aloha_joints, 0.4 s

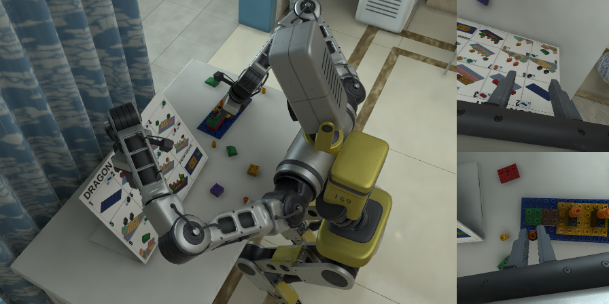R joints 115 42 -115 129 -108 67 80, 416 -122 91, 45 6 -89, 20 -98 3, 15. L joints 139 56 -110 91 117 -111 43, 400 320 300, -1 0 -100, -13 99 0, 53. Torso joints 234. Base. Camera -128 811 1274, 30 -54 -79, -88 -48 0
[2.422, 0.985, -1.918, 1.597, 2.047, -1.937, 0.749, 0.48, 2.012, 0.724, -2.006, 2.259, -1.886, 1.175, 1.404, 0.13, 0.234, 0.000, 0.000, 0.000]

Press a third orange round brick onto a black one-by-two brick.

[2.421, 0.986, -1.919, 1.600, 2.046, -1.935, 0.750, 0.48, 1.992, 0.900, -2.070, 2.299, -2.062, 1.216, 1.558, 0.00, 0.235, 0.000, 0.000, 0.000]
